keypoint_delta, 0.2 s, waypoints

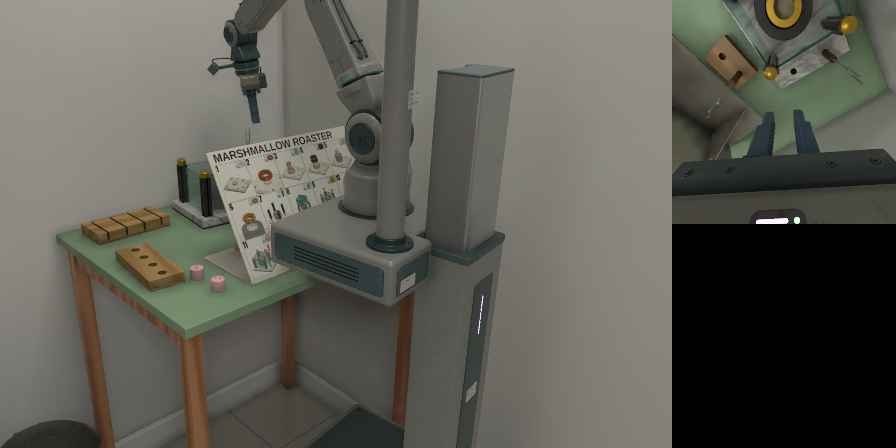R -214 345 1642, 13 99 4, -20 -1 98, 21. Base. Camera 617, 1 37 93, 100 -2 0

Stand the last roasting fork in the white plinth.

R512498466495499492509500493 B500500500
